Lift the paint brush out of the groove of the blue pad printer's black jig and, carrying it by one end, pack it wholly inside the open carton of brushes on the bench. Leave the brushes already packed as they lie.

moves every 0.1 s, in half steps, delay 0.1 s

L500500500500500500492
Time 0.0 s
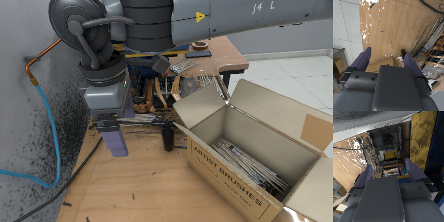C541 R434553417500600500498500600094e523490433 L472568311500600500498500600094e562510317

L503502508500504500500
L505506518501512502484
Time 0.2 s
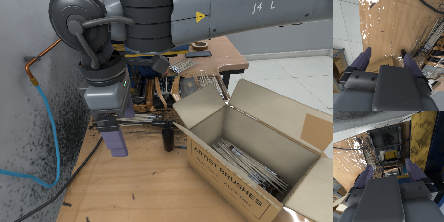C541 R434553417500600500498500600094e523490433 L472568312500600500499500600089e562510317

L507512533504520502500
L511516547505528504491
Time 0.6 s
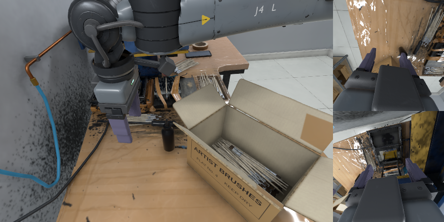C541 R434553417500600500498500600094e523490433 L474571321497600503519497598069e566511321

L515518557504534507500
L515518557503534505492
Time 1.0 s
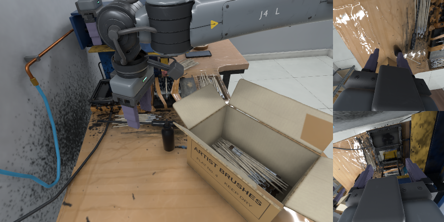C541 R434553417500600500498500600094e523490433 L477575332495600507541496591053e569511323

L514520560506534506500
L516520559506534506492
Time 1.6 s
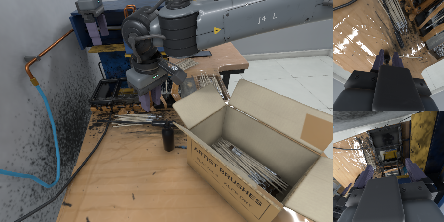C541 R434553417500600500498500600094e523490433 L482581351494599516574494567028e572511327

L515518557506534506500
L516520559506534506500
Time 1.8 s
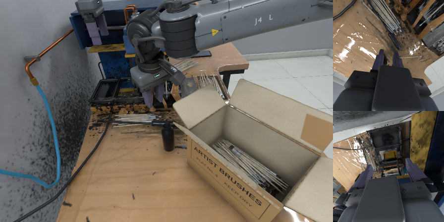C541 R434553417500600500498500600094e523490433 L484583359494598519584495554028e572511327

L515520557506534506500
L514516555506534506500
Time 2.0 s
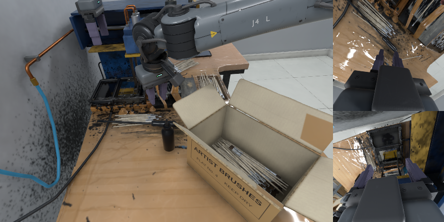C541 R434553417500600500498500600094e523490433 L485586366495597522591496542028e571511328

L516516556505534504500
L517518558505534504500
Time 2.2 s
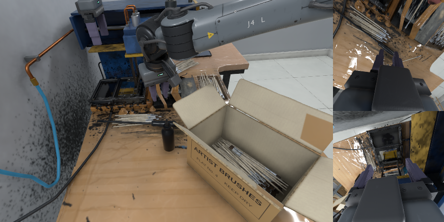C541 R434553417500600500498500600094e523490433 L487587372496597524595496530028e569511328

L515518557506534506500
L514518553506532506500
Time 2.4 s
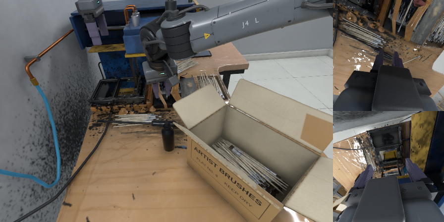C541 R434553417500600500498500600094e523491433 L489590378497596526599498517028e567510328

L512514542505528504500
L509510532504522502500
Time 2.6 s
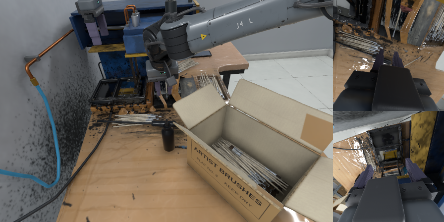C541 R434553417500600500498500600094e523491433 L490591383499596528600499506028e565510329

L506506520503512501500
hold
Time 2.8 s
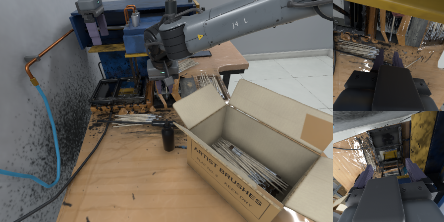C541 R434553417500600500498500600094e523491433 L491592386500596529600500501028e564510330

hold
hold
L500500500
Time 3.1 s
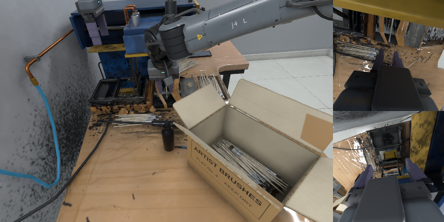C541 R434553417500600500498500600094e523491433 L491592386500596529600500501028e564510330

hold
Le491500489
L498500501500500500497e484498482
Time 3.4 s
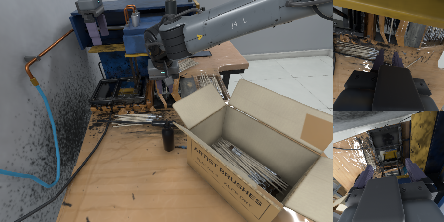C541 R434553417500600500498500600094e523491433 L491592386500596530600500501028e563510329

L499508506e483496487
L501522513
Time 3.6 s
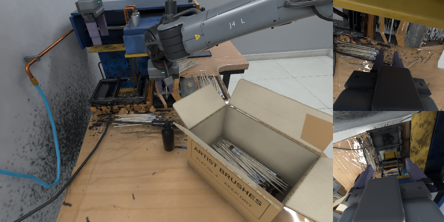C541 R434553417500600500498500600094e523490433 L491592386500596529600500501028e561509327

L501536523500498500500
L500544531500498500497
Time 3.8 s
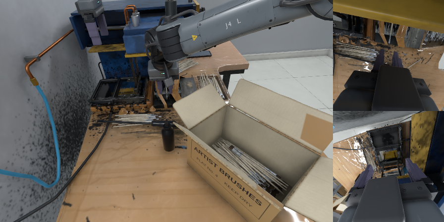C541 R434553417500600500498500600094e523490433 L491594387500596529600500501025e560509328

L500546533
L500542531501498502497
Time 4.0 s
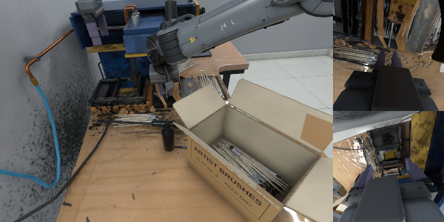C541 R434553417500600500498500600094e523490433 L491601391500596529600499501022e555507331

L501532523
L501522513498498501500
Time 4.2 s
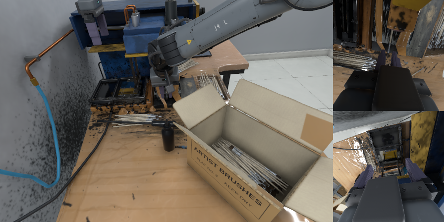C541 R434553417500600500498500600094e523490433 L491605394499595530600500502019e552505334

L500512507
hold
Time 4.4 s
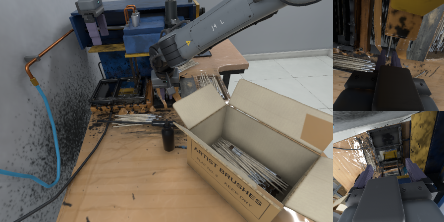C541 R434553417500600500498500600094e523490433 L491607396499596529600500503019e551505335

hold
L502500499500500500497
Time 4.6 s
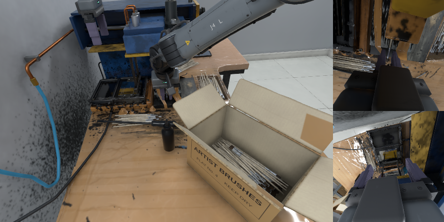C541 R434553417500600500498500600094e523490433 L491607396499596529600500503019e551505335

hold
hold
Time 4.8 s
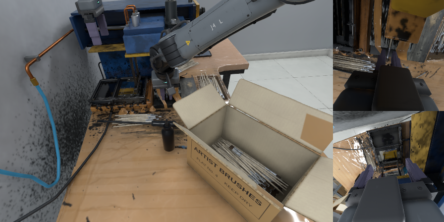C541 R434553417500600500498500600094e523490433 L491607396499596529600500503019e551505335

hold
L500500500500500500497
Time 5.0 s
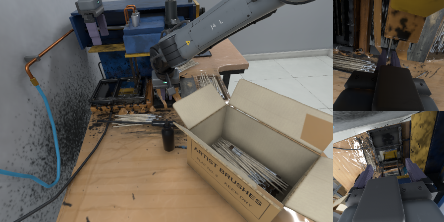C541 R434553417500600500498500600094e523490433 L491607396499596529600500503016e551505335

hold
L500500500500500500497
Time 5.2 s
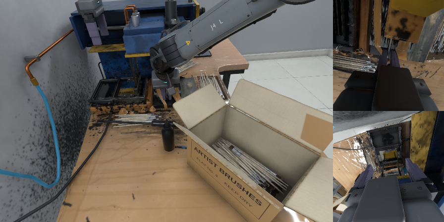C541 R434553417500600500498500600094e523490433 L491607396499596529600500503013e551505335

hold
L500500500500500500497
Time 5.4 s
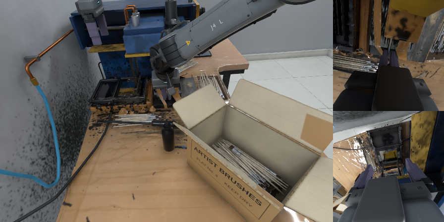C541 R434553417500600500498500600094e523490433 L491607396499596529600500503010e551505335

hold
hold
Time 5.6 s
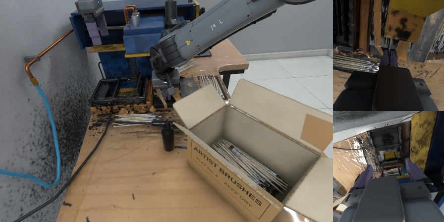C541 R434553417500600500498500600094e523490433 L491607396499596529600500503006e551505335

hold
L498500501500500500497
hold
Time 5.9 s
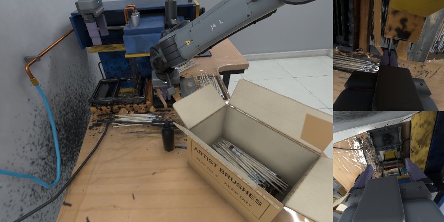C541 R434553417500600500498500600094e523490433 L491607396499596529600500503006e551505335

hold
L501500502500500500507
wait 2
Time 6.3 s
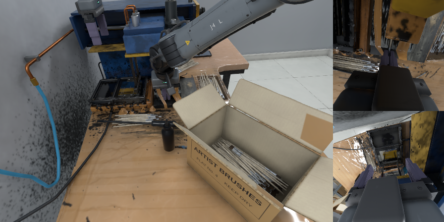C541 R434553417500600500498500600094e523490433 L491607396499596529600500503005e551505335

L500500500
hold
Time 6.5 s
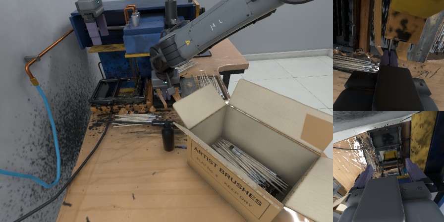C541 R434553417500600500498500600094e523490433 L491607396499596529600500503006e551505335

hold
hold
Le487496491
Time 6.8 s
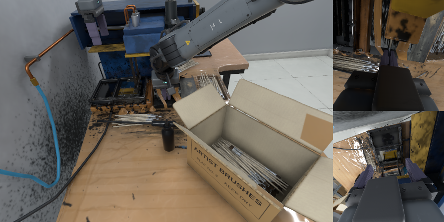C541 R434553417500600500498500600094e523490433 L491607396499596529600500503006e551505335

Le473492484
Le468490483
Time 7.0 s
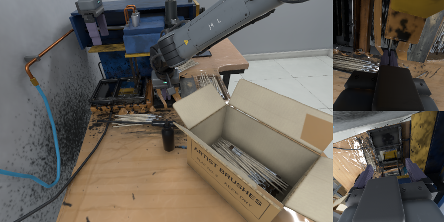C541 R434553417500600500498500600094e523490433 L491607396499596529600500503006e548504334

L501500502e467488485
Le468486490
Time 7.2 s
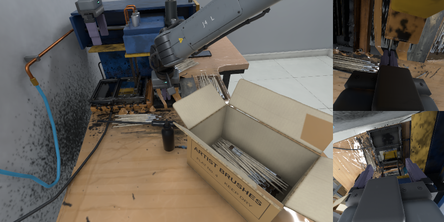C541 R434553417500600500498500600094e523491433 L491607396499596529600500503006e544503332

Le469484491
Le468484494
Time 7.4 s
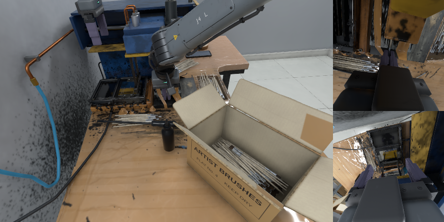C541 R434553417500600500498500600094e523491433 L491607396499596529600500503006e541501331

Le469484496
Le470482498
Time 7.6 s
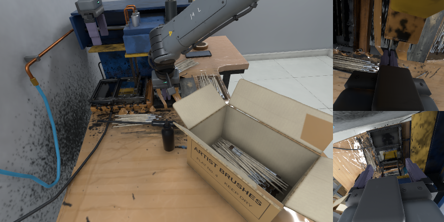C541 R434553417500600500498500600094e523491433 L491607396499596529600500503006e538499330

Le472482501
Le475482502
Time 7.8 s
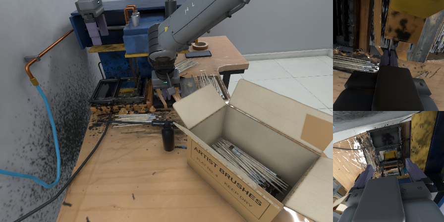C541 R434553417500600500498500600094e523491433 L491607396499596529600500503006e535497330

Le475482502
Le476482503
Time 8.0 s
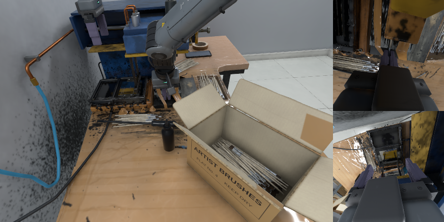C541 R434553417500600500498500600094e523491433 L491607396499596529600500503006e532495330

Le477482505
Le477482505
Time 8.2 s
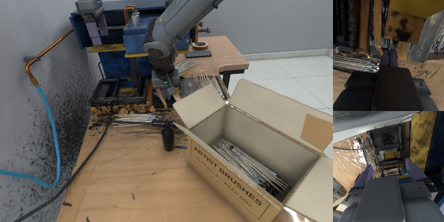C541 R434553417500600500498500600094e523491433 L491607396499596529600500503006e531494331

L501498497e479486501
L500498486494500499500e487490494
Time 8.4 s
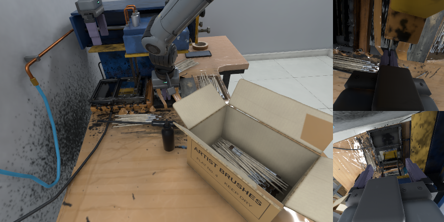C541 R434553417500600500498500600094e523491433 L491607396499596529600500503006e528493331

L500498469486500500500e491492494
L500498455476500499500
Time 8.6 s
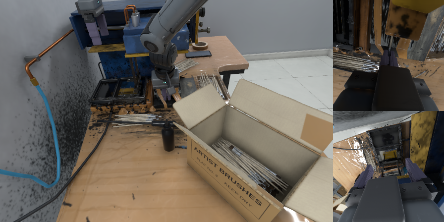C541 R434553417500600500498500600094e523491433 L491607393499597524600500503006e526491330

L501498445467500500500
L501500438461500498500
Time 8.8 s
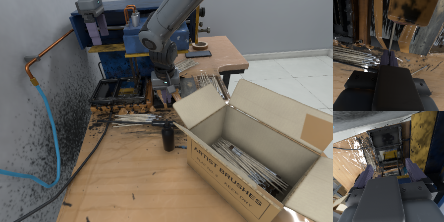C541 R434553417500600500498500600094e523490433 L491607387499599513600500503006e525490331

L504500436461500498500
L503500434461500498500
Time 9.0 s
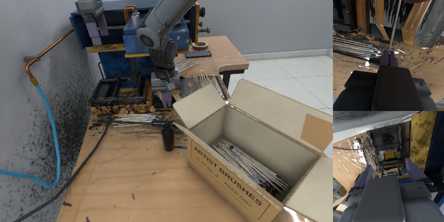C541 R434553417500600500498500600094e523490433 L492607380500600498600500503006e525489334

L502494432467500500500
L502476435481500500500
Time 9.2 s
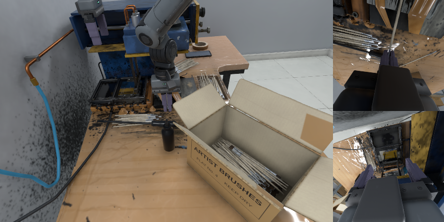C541 R434553417500600500498500600094e523490433 L492606373500599485600500503006e525488337

L499456432494500499500
L499432439502498499500
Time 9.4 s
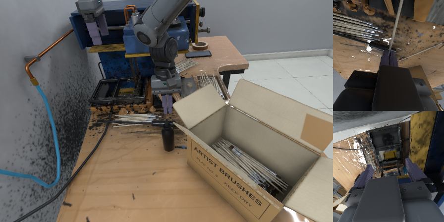C541 R434553417500600500498500600094e523490433 L492603367500598483600501503006e524488332

L502414454504494500500e469470392
L502406470509488499500e473462406
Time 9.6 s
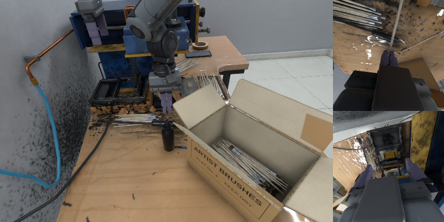C541 R434553417500600500498500600094e523491433 L492592360500599484600501505006e519485313

L501404476512484500500e485466413
L502402477513482499500e490464417
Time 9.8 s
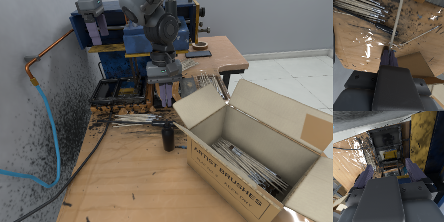C541 R434553417500600500498500600094e523491433 L492584358500599487600501509006e518483308

L508404476514482500500e483448421
L522414467513480501500e482434419
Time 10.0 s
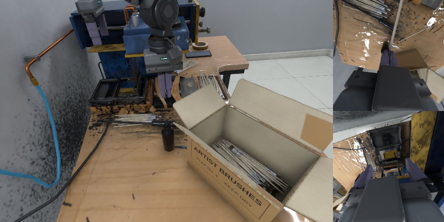C541 R434553417500600500498500600094e523491433 L493571354500600494598501518006e515475294

L538428455510480501500e490428417
L557448445509480499500e504436417
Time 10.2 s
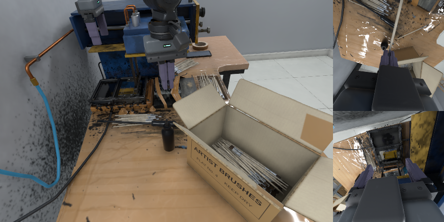C541 R434553417500600500498500600094e523491433 L497563349499600497597501525006e514468285

L569466437506480498500e528460416
L574482434503482498500e545484422
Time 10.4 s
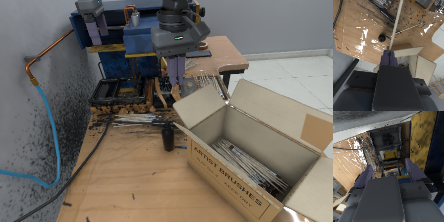C541 R434553417500600500498500600094e523490433 L504559342499600499595501532006e517463276

L576492433502482499500e553490424
L575498431500482500500
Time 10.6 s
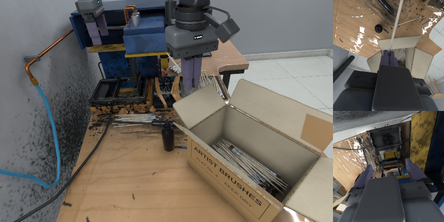C541 R434553417500600500498500600094e523491433 L512558335500600500592500539006e523462267

L574500430500482500500
L575502431500482500500
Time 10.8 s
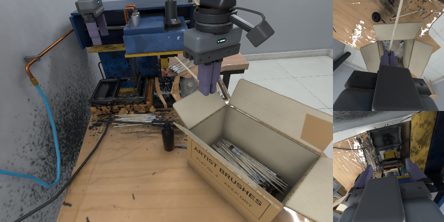C541 R434553417500600500498500600094e523491433 L521558327500600500589500545006e530460259

L573502432500482500500
L573506432499482498500
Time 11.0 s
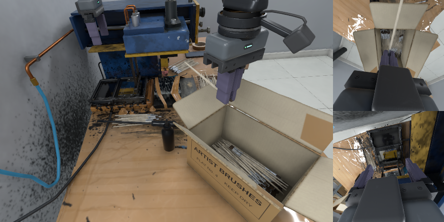C541 R434553417500600500498500600094e523491433 L529558320500600500586500551006e539459252

L570516432499482498500
L566528437499484498500
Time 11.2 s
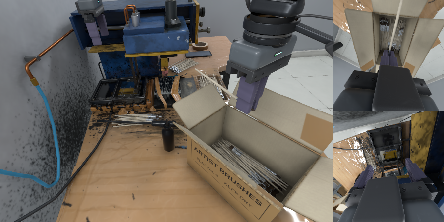C541 R434553417500600500498500600094e523491433 L535559314500600499583500556006e543457249

L558534446498488497500
L543534459496492498500
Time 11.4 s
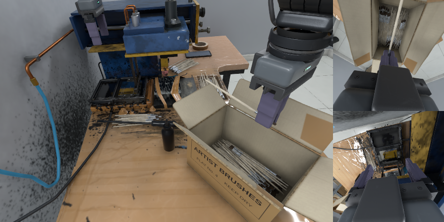C541 R434553417500600500498500600094e523491433 L543563306502600498579500561006e554454243

L526526474497494499500
L513512487
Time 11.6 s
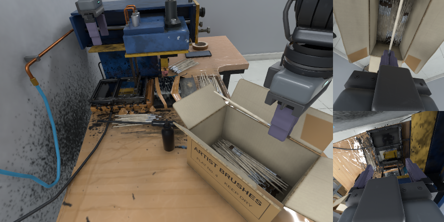C541 R434553417500600500498500600094e523491433 L546566303502600497578500563006e557454242

hold
L498500501
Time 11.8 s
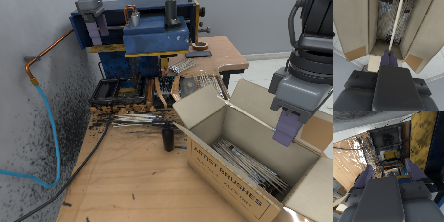C541 R434553417500600500498500600094e523491433 L547567302502600497578500563006e558454241

hold
L500506500
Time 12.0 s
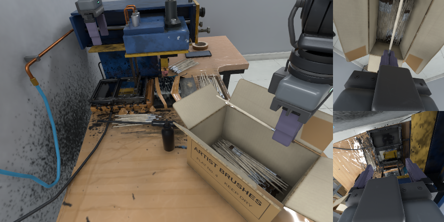C541 R434553417500600500498500600094e523491433 L547567302502600497578500563006e558454241

L501520502499502498500
L504538502495502496500
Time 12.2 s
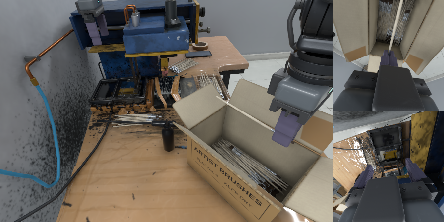C541 R434553417500600500498500600094e523491433 L547569302503600497578500563006e557455242

L504556502494502494500
L504570502494502494500
